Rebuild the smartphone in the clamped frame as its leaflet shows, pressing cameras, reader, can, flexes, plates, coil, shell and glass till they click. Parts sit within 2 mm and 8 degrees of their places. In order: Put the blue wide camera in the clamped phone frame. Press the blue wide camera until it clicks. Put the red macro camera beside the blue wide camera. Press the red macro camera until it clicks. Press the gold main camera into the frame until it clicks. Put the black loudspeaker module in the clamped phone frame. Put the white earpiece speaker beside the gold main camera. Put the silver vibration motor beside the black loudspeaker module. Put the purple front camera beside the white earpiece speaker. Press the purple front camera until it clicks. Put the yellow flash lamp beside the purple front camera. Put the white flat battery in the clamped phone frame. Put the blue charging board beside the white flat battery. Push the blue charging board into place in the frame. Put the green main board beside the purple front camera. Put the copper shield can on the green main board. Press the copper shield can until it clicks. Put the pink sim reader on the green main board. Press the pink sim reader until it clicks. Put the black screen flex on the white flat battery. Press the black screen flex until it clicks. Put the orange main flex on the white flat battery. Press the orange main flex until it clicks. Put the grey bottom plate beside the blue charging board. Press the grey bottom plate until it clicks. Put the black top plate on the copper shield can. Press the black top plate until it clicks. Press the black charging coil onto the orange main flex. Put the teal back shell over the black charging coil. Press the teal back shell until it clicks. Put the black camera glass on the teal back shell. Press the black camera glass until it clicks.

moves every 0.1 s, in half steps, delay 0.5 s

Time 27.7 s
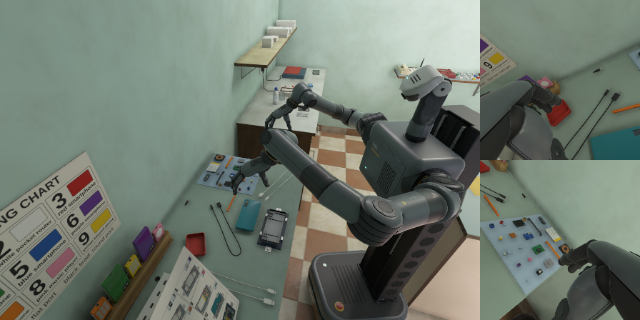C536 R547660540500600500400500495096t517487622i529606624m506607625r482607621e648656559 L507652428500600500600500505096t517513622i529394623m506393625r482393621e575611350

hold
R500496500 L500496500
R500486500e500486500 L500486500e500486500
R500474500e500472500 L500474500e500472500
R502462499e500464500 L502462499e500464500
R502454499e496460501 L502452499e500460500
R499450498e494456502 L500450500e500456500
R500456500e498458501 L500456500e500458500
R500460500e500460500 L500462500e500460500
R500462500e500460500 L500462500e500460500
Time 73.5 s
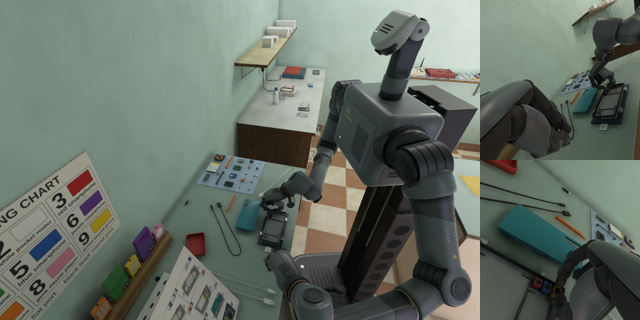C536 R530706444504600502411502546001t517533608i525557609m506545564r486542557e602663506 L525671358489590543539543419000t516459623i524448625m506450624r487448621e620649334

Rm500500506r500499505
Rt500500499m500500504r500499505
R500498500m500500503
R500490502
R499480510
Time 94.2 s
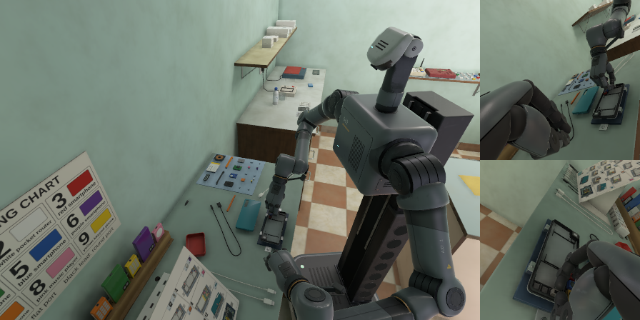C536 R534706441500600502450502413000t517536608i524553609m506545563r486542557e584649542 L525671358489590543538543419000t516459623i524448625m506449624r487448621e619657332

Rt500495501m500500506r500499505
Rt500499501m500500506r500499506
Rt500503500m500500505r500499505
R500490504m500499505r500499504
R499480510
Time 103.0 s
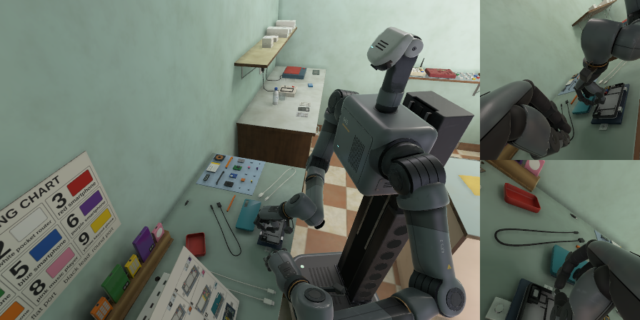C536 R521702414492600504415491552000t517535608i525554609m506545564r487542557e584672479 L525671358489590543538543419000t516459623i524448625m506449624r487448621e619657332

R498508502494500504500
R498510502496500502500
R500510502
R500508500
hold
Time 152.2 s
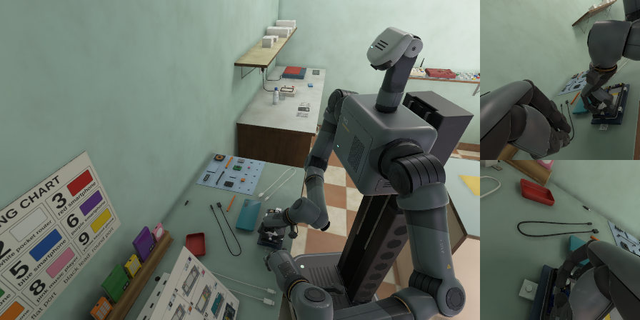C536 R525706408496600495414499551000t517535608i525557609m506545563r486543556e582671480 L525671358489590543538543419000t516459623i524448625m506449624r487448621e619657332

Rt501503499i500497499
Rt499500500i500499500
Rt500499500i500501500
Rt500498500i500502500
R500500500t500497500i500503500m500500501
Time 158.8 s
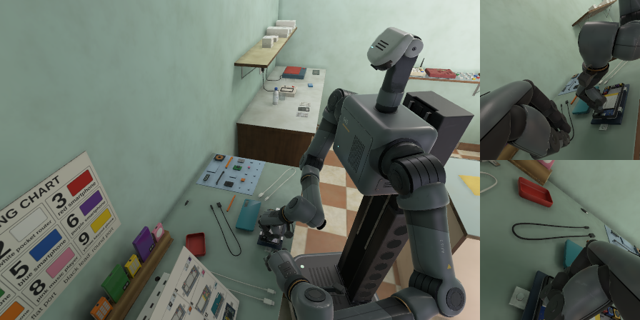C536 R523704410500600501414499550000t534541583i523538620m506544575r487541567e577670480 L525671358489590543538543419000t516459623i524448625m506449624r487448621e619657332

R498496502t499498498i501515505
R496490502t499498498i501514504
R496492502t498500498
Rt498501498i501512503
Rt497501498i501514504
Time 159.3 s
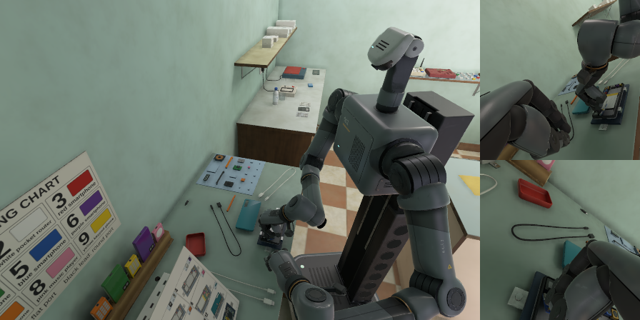C536 R523703410500600501414500550000t530541581i523543622m506544575r487541567e577670480 L525671358489590543538544419000t516459623i524448625m506449624r487448621e619657332

Ri501506503
Rt498502498
Ri500504502
Rt499501499
R498502502t499501499i501507502
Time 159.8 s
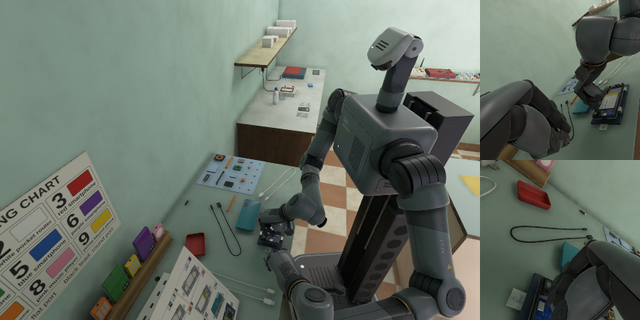C536 R523701410500600501414499550000t528541582i524549624m506544575r487541567e577670480 L525671358489590543538544419000t516459623i524448625m506449624r487448621e619657332

R506500500i500505502
R516500499
R524506498t499501500i500503501
R528512496i500497499
R520512497i500495498
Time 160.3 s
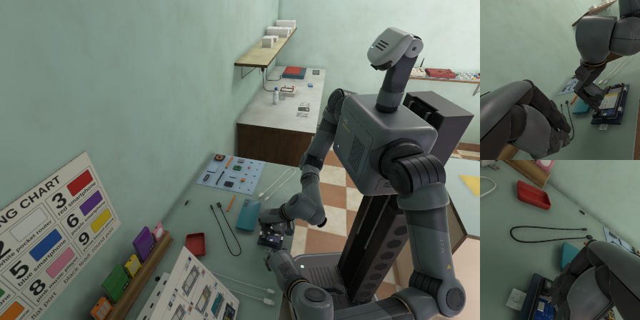C536 R523701410500600501414499550000t525543581i524548624m506544575r487541567e577670480 L525671358489590543538544419000t516459623i524448625m506449624r487448621e619657332

R506508500
R498508500i499493498
R496508500i499494498
R496508500i500495498
R496508500
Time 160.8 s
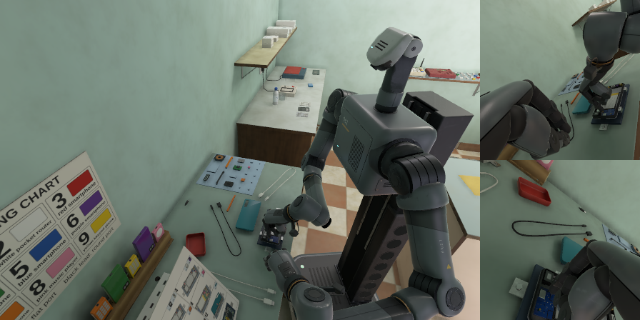C536 R528702410499600501414499551000t523544581i524551625m506544575r487541567e580671480 L525671359489590543538543419000t516459623i524448625m506449624r487448621e619657332

Ri500499500
R500506498
R502504498i500499500
R504502498i500498499
R502494498e492498501
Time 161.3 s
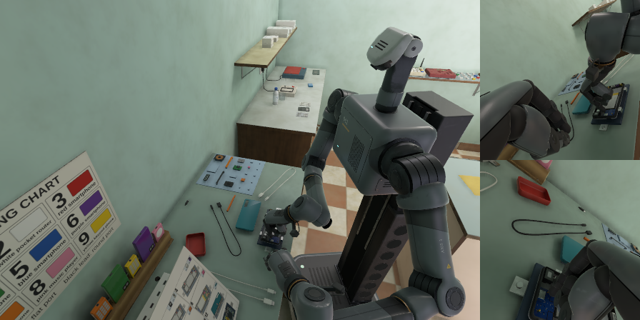C536 R527703410499600501414499551000t523544581i524548624m506544575r487541567e579671480 L525671359489590543538543419000t516459623i524448625m506449624r487448621e619657332

R502488498
R502488498i500497499
Ri500498499
hold
R500500500i500497499
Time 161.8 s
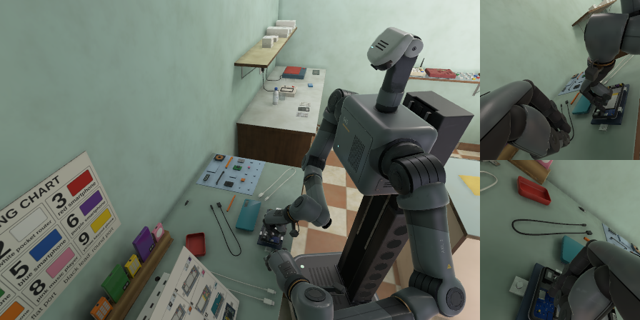C536 R527703410499600501414499551000t523544581i524548624m506544575r487541567e579671480 L525671359489590543538543419000t516459623i524448625m506449624r487448621e619657332

Ri500499500
R500498500i500498499
R500496500i500498499
R500496500
Lt500498499
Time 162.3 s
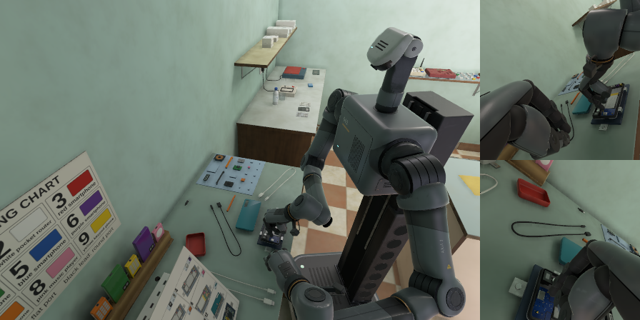C536 R527701410500600501414499551000t523544581i524548624m506544575r487541567e578670480 L525671358489590543538543419000t516459623i524448625m506449624r487448621e619657332

hold
Li500502500
hold
Rt500500506i501507503
Rt498493526i502526506
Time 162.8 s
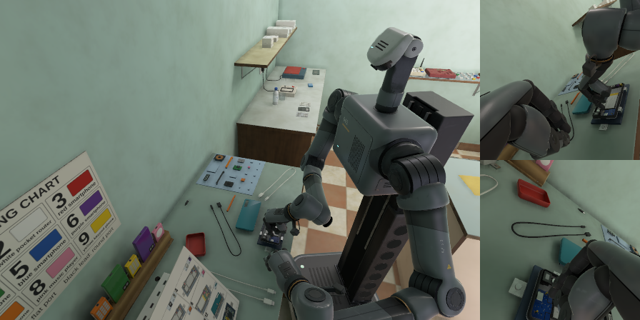C536 R527700410500600501414499550000t523544581i523546623m506544575r487541567e578670480 L525671358489590543538543419000t516459623i524448625m506449624r487448621e619657332

Rt495470541i504545504
Rt495452534i505548498 Li500502499
Rt496452514i503533495
Lt501497500i500502499
Rt499487497
hold
Rt500503501i500499500
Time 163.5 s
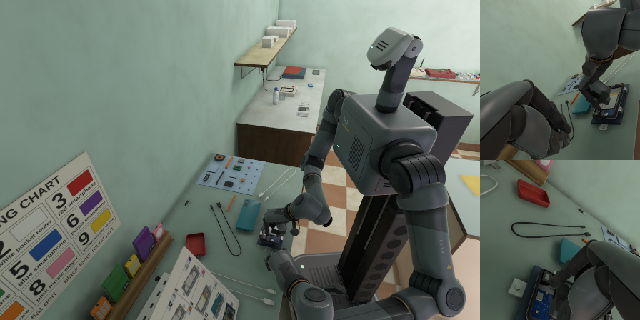C536 R527700410500600501414499551018t520528617i526581629m506544575r487541567e578670480 L525671358489590543538543419000t516459623i524448625m506450624r487448621e619657332

R500500496500498498500t500513502i499494501
R499500490502494498500t500511501i499490500
R497500486502492500500t500511498i499492499
R497500486502492500500t500509493
R499500490t500513486i499494492
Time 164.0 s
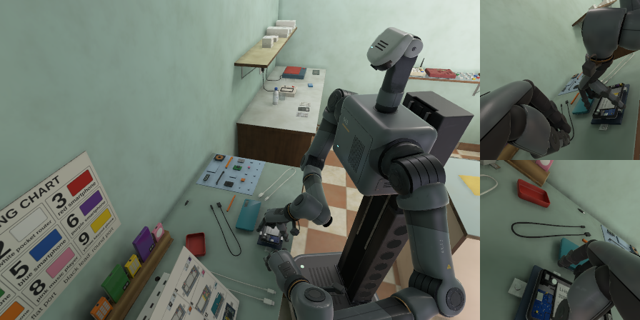C536 R527700410500600501414499551069t517488622i529603625m506544575r487541567e578670480 L525671358489590543538543419000t516459623i524448625m506449624r487448621e619657332

Rt500512486i499489485
Rt500510491i499489486
Rt500510496i499490491
Rt500510499i499490497
Rt500511500i499490499
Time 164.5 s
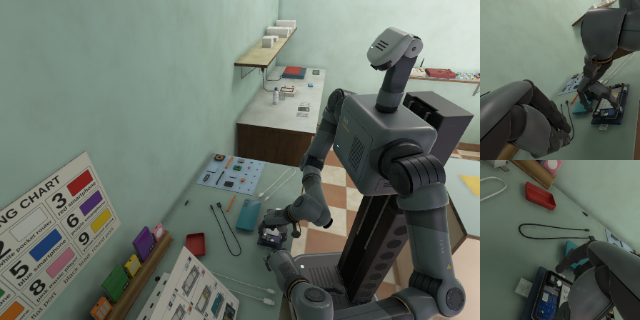C536 R527700407501600503411499546043t517507619i527589625m506544575r487541567e577669478 L525671358489590543538543419000t516459623i524448625m506449624r487448621e619657332

Rt500508500i499489500
Ri499495500
Rt500503500i499495500
Rt500495499i500498499m500500499r500500499
Rt500495500i500499500
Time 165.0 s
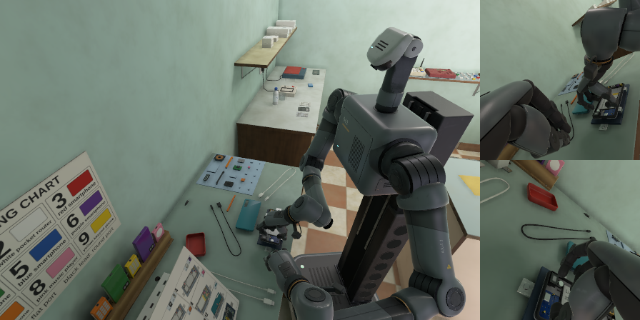C536 R527700407501600503411499546019t517523608i526572609m506544575r487541567e577669478 L525671358489590543538543419000t516459623i524448625m506449624r487448621e619657332

Rt500501500
Rt500503500
Rt500504500i500499500
R500498500t500501499i500497499
R500494500t500499500i500499500e498492500 L500502500e500494502
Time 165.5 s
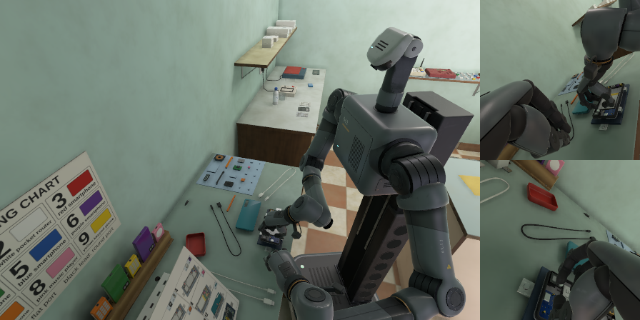C536 R527700407501600503411499546006t517530608i525562609m506544575r487541567e577669478 L525671358489590543538543419000t516459623i524448625m506449624r487448621e619657332

R500486500t500501499i500498499e498484500 Le500488504
R500480500t500501500i500501500e500478500 Le502482506
R500472500e500472500 Le502478506
R500466500e500466500 Le503472508
R500464500i500501501e500462500 Le503470510
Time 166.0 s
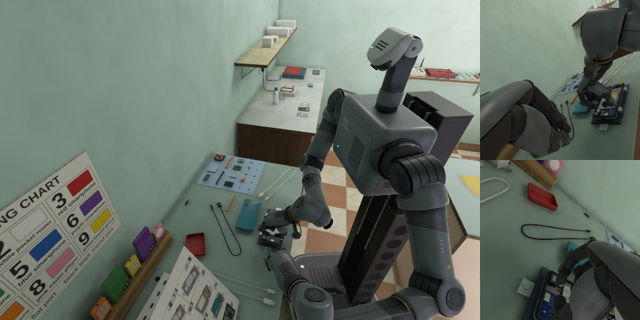C536 R527700407501600503411499546004t517531607i525560608m506544575r487541566e577669478 L525671358489590543538543419000t516459623i524448625m506449624r487448621e619657332

R500464502e500462500 Le501468510
R500462502e500462500 Le501468508
R500464500e500464500 Le501468508
R500468500e500466500 L502500500500500500500e501472508
R500472500e500472500 Le498476506
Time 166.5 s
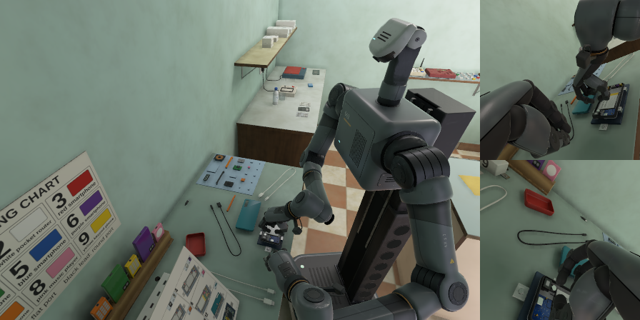C536 R527693407501600503411499546004t517531607i525561608m506544575r487541566e576661478 L525672358489590543538544419000t516459623i524448625m506449624r487448621e620650334

R500478500e500478500 L500498500e498482504
R500486500e500486500 Le498488502
hold
hold
hold
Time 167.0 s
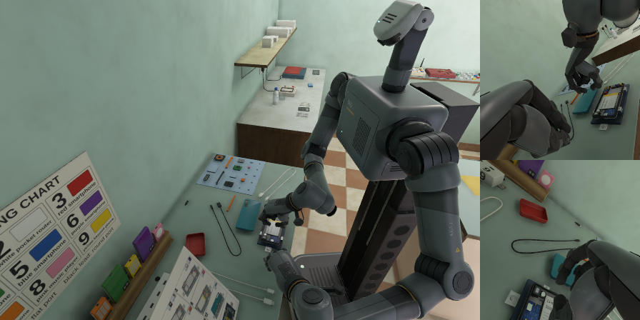C536 R527684407501600503411499546005t517531607i525561609m506544575r487541566e577653478 L525672358489590543538544419000t516459623i524448625m506449624r487448621e620644336

hold
Rt502501501i500503501m500500501
Rt521512503i501517508m500502515r500499505
Rt540528497i505550507m500525542r500506530
Rt544544484i506566493m500575544r497545552
Rt525552470i506558479m500603509r493589534
Rt499546469m500580482r492591500
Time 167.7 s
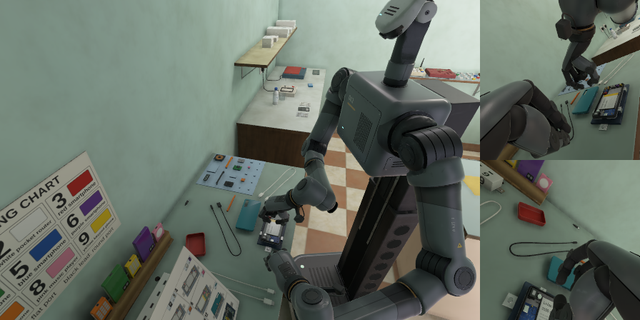C536 R527681407501600503411499546005t517531607i525561609m506544575r487541566e577649478 L525671358490590543538544419000t516459623i524448625m506449624r487448621e620641336

hold
Rt490512493i500499501m500504496
Rt497496504i497479518m500480514r500501498
Rt496481511i494448529m500434520r504461517
Rt487467512i492419521m500405487r508416503
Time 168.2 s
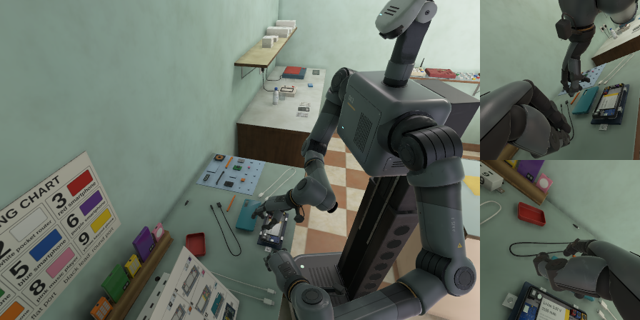C536 R526681407501600503411499546035t570583588i532636603m506633618r482606620e576649478 L525671358490590543538544419000t516459623i524448625m506449624r487448621e620641336

Rt474457504i493433507m500423460r507413467
Rt471462496m500464458r504448451
Rt479474494i499488497r501484464
Rt489489496i500498500m500497493
Rt491495496i500501501m500499494r500499495
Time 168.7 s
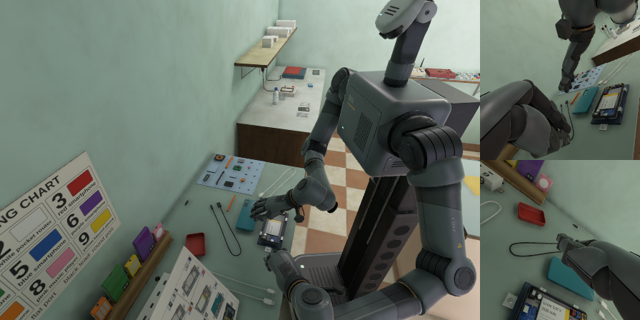C536 R527680407501600503411499546000t557591583i529605624m506602625r481613616e577649478 L525671358490590543538544419000t516459623i524448625m506449624r487448621e620641336

R500504502500498500500t498498499i500498500
R502512502500494500500t499499499
R506524504500488500500t499500498i500498499
R508534505498484500500
R508542507498480500500t499501498
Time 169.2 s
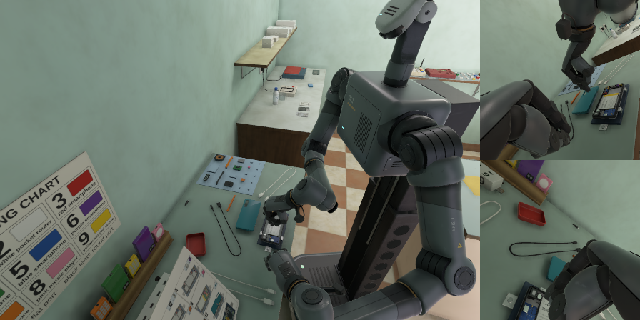C536 R527680407501600503411499546000t528546584i524550624m506544579r487540569e577649478 L525671358490590543538544419000t516459623i524448625m506449624r487448621e620641336

R508544507498478500500i500501500
R508544507498478500500
R508544505500480500500t499502499
R508538505500482498500
R506530506498486498500
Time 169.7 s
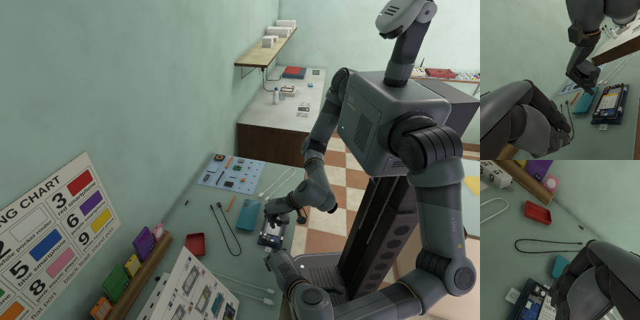C536 R528687408500600502407500536000t525543582i523547624m506543575r487540567e578650484 L525671358490590543538544419000t516459623i524448625m506449624r487448621e620641336

R504518504498492500500e495498516
R502508502
hold
hold
R500508500
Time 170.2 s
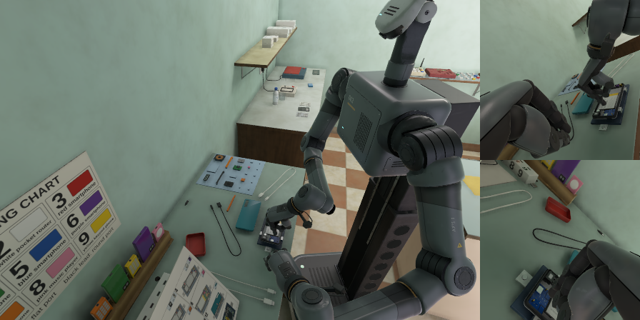C536 R530698409501600502402500518000t524543581i523547624m506543575r487540567e578651492 L525671358490590543538544419000t516459623i524448625m506449624r487448621e620641336

R498516500
R498518500
R500516500
R500510500
hold
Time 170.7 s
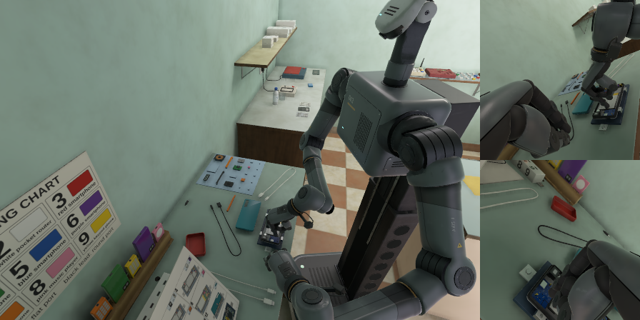C536 R530700410500600501401500516000t524543581i523547624m506543575r487540567e578651493 L525671358490590543538544419000t516459623i524448625m506449624r487448621e620641336

R498502502i500502501
R496502502
R494502502
R492504505
hold
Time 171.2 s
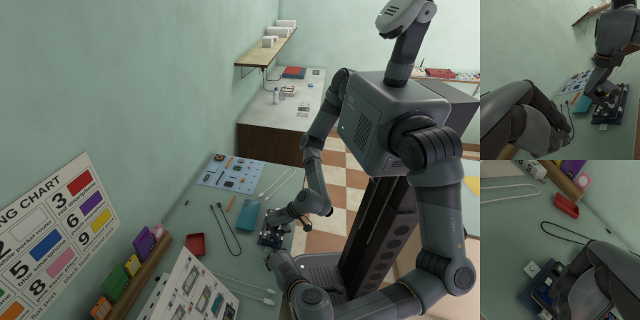C536 R530704409500600501401500516000t524543581i523546623m506543575r487540567e578651492 L525671358490590543538544419000t516459623i524448625m506449624r487448621e620641336

R494504502
R494504502
R494504504
hold
R498502502
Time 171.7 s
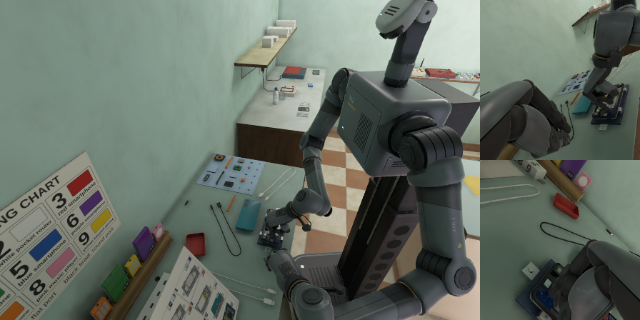C536 R529704410500600501401500516000t524544581i523547624m506543575r487540567e578651493 L525671358489590543538544419000t516459623i524448625m506449624r487448621e620641336

R500494500
R500484500
R500486500i500499500
hold
hold
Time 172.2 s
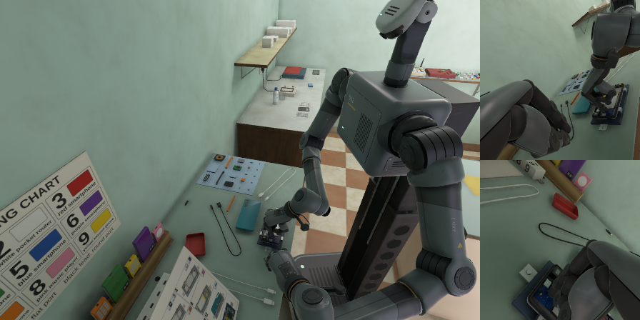C536 R528704410500600501401500516000t524544581i523547624m506543575r487540567e577650493 L525671358489590543538544419000t516459623i524448625m506449624r487448621e620641336

R500494500i500499500 Lt500497499
R500490500
R500492500
hold
hold
